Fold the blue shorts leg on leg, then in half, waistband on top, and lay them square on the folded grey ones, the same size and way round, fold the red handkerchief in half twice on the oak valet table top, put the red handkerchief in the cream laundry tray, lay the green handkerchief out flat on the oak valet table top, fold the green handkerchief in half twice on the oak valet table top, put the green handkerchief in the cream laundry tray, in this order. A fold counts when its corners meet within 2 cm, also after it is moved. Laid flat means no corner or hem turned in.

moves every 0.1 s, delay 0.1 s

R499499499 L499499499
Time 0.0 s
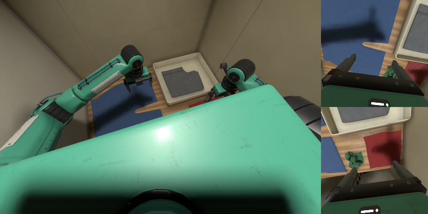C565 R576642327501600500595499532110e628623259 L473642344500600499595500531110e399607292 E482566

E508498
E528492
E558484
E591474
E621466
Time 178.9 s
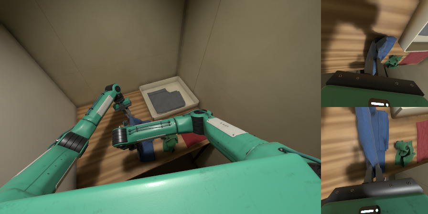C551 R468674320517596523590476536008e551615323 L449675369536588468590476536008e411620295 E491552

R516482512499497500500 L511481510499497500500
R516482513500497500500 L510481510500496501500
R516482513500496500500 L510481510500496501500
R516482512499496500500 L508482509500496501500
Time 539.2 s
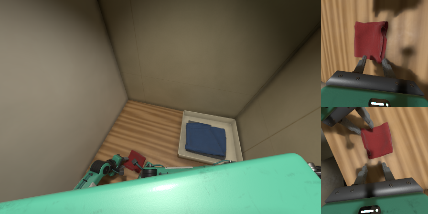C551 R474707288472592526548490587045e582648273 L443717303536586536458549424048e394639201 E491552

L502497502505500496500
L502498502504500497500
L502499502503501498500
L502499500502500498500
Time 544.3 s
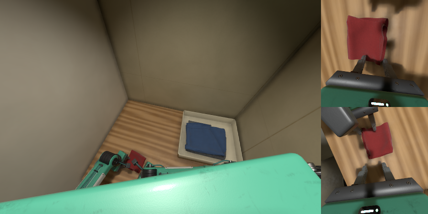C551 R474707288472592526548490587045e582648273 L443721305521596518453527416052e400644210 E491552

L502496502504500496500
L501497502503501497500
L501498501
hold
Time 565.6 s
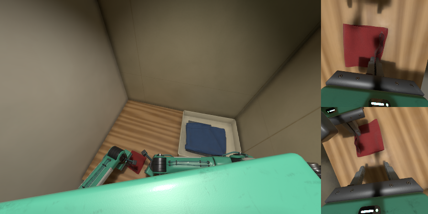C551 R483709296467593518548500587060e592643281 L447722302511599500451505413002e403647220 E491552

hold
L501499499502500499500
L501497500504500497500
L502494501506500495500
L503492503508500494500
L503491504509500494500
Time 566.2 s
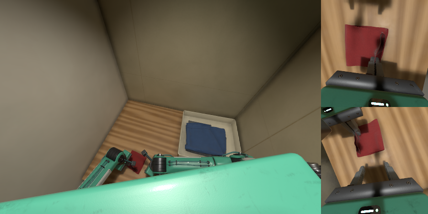C551 R483708296467593518548500587060e592643281 L448721302516598506452513413002e401646216 E491552

L503490505509500494500
L504489506510500494500
L505490506510500494500
L505490508511500494500
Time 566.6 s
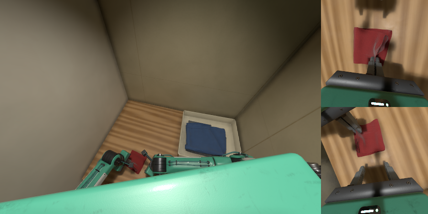C551 R483708296467593518548500587060e592643281 L449717305524595519454529416002e398644211 E491552

L505491509510500494500e501499490
L506492511509500495500e503501495
L508493513507500496500
L508495515506500497500
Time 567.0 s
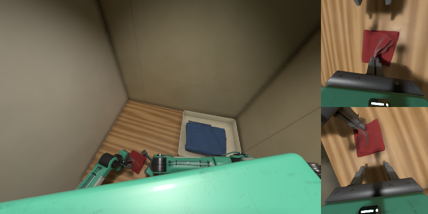C551 R483708296467593518548500587060e592643281 L451713309532589532457544421002e399644209 E491552

L507497515506500497500
L506499513505500498500
L505501510503500499500
L504502507502500499500
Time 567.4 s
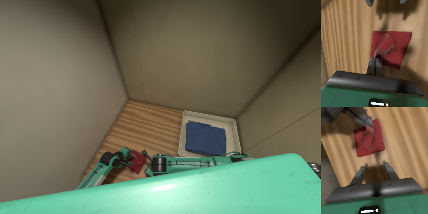C551 R483708296467593518548500587060e592643281 L454712315535586538458550424002e400644210 E491552

L503502505
L502501503
hold
L501499499
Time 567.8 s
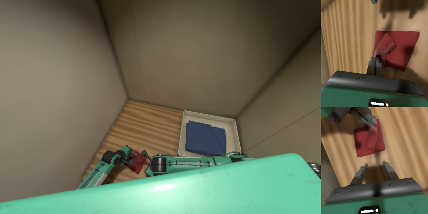C551 R483708296467593518548500587060e592643281 L455713317536585539459552425002e401645212 E491552

hold
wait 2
L501497500499500500500
L501494500497500501500
L501491501496501501500
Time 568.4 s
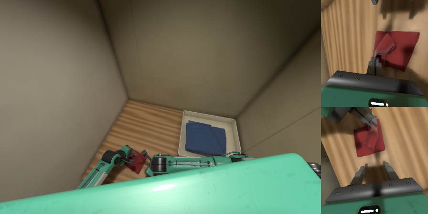C551 R483708296467593518548500587060e592643281 L455713317535585538459551424002e401645213 E491552

L502490501495501501500
L503490502494501501500
L504489503493501502500
L504488504493501502500
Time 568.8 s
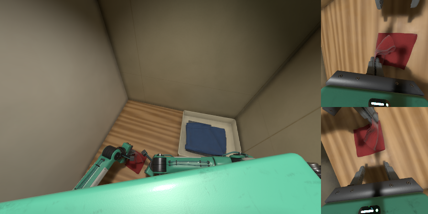C551 R483708296467593518548500587060e592643281 L456709318534589531457544421002e400645217 E491552

L503489504492501502500e506503517
L503490503492501502500e507503518
L504490504492500503500e506503520
L505492505491500503500
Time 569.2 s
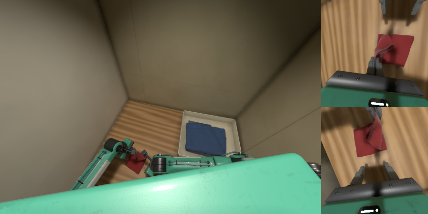C551 R483708296467593518548500587060e592643281 L457705320532593520455534418002e402647223 E491552

L506494507490501503500
L506497508491501503500
L506499508491500503500
L505500507492500503500
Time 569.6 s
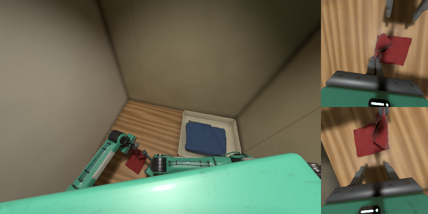C551 R483708296467593518548500587060e592643281 L459703324527596506453519414002e406648236 E491552

L505500506494500503500
L503500504496500502500
L502499503497500501500
R500499499
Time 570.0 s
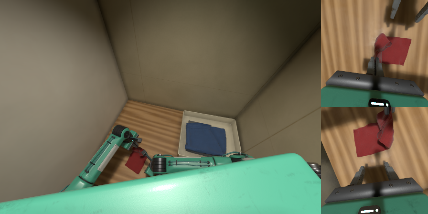C551 R483708296467593518548500587060e592643281 L461703326524597499452511413002e408648242 E491552

hold
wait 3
L500500499
hold
hold
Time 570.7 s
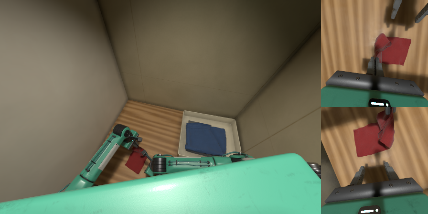C551 R483708296467593518548500587060e592643281 L461704326524597499452511413002e409648243 E491552

hold
L502499503
L503499507499500501500
L505500510
L507502512
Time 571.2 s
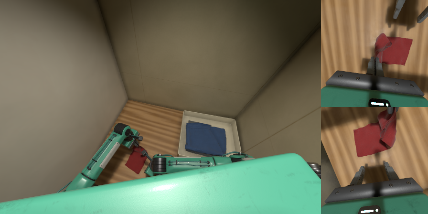C551 R483708296467593518548500587060e592643281 L462704329524597498452509413002e410648246 E491552

L508504513501501500500
L508504514502501499500
L506507513502500499500
L506508512503500498500
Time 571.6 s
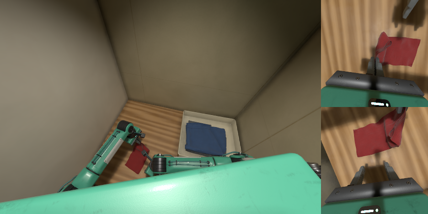C551 R483708296467593518548500587060e592643281 L464706334524597499452511413002e413647250 E491552

L504507508506500497500
L502505504509499496500
L500503499511499495500
L499501497512500495500
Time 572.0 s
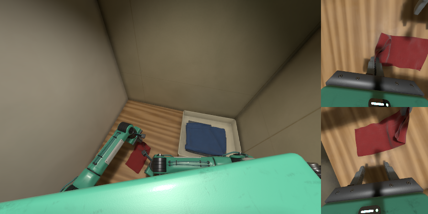C551 R483708296467593518548500587060e592643280 L466709337529595508453521414002e414648249 E491552

L498500495512500495500e495503475
L497500494511500495500
L497500493511500494500
L496501491511500495500
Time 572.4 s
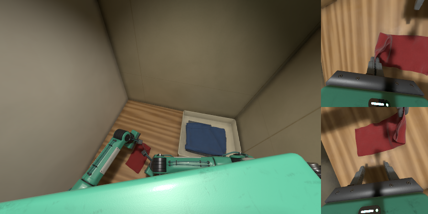C551 R483708296467593518548500587060e592643281 L465709336536591523455538419002e411649239 E491552

L494500489509500495500
L493501486507500496500
L493501485506500496500
L493501485506500497500
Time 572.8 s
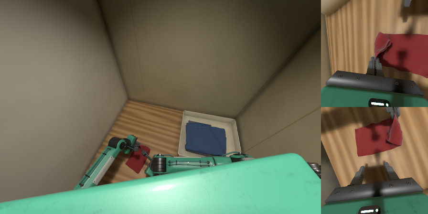C551 R483708296467593518548500587060e592643281 L463710331541585534458551425002e407648229 E491552

L493501486506500497500
L493501485505500497500
L493502484504500498500
L493502485
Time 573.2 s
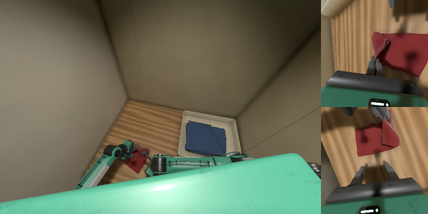C551 R483708296467593518548500587060e592643281 L459710325545580540460558429002e402647220 E491552

L494502486502500499500
L494502488e497497488
L496502490501500499500e499498490
L497501493e498498494
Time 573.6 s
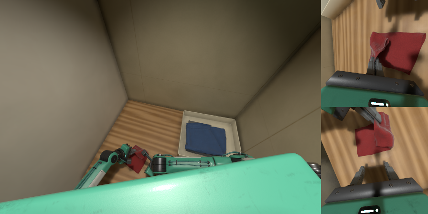C551 R483708296467593518548500587060e592643281 L457712320546578542461561430002e399645213 E491552

L499500496501500500500e498499497
Le499500500
hold
L500499499
hold
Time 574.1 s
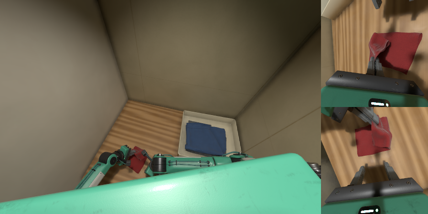C551 R483708296467593518548500587060e592643281 L456712319546578543461561431002e399644212 E491552

L500500498
L499501496
L497502493
L496503490501500499500
L495504488
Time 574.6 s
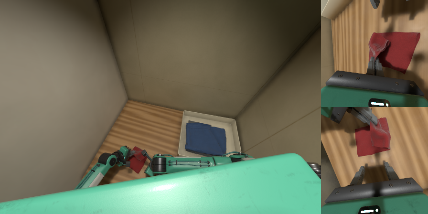C551 R483708296467593518548500587060e592643281 L455713318546578543461561431002e398644211 E491552

L495504488
L495504489501500500500
L496505489
L496506488501499500500
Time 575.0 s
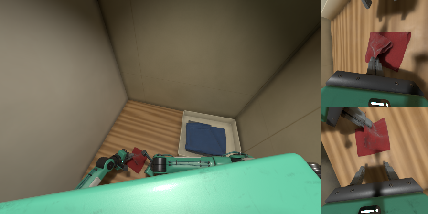C551 R483708296467593518548500587060e592643281 L453715313547577544462562432002e395641207 E491552

L495506489502499500500
L495507489
L496506491
L497505493501499500500
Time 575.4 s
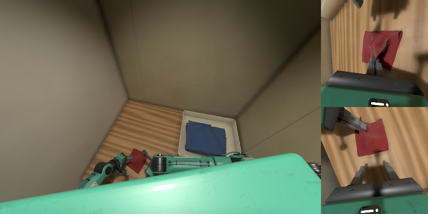C551 R483708296467593518548500587060e592643281 L451717309547576546463564433002e394640204 E491552

L498504494
hold
hold
hold
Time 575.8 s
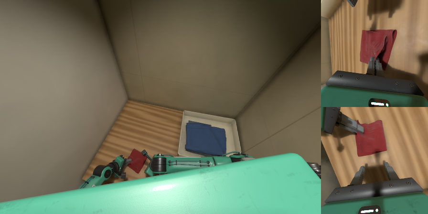C551 R483708296467593518548500587060e592643281 L450719306546575547463564433002e393639202 E491552

hold
hold
L501499499
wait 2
L501500499501500501500
L500501498502499502510
hold
